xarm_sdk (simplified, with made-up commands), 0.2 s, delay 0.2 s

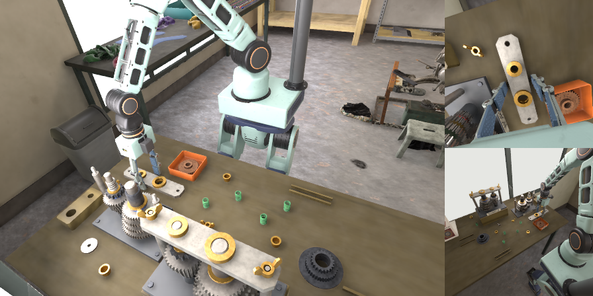R 459 -167 24, 0 0 -100, -100 -1 0, 63. Base. Camera 855 392 649, -64 -42 -64, -50 87 -7
arm.set_servo_cartesian([459.1, -167.1, 24.3, 180.0, 0.0, -89.2])
arm.set_gripper_position(391)
base.move(0.0, 0.0, 0.0)

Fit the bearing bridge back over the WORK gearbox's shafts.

arm.set_servo_cartesian([459.1, -167.0, 24.1, 180.0, 0.0, -89.2])
arm.set_gripper_position(97)
base.move(0.0, 0.1, 0.0)
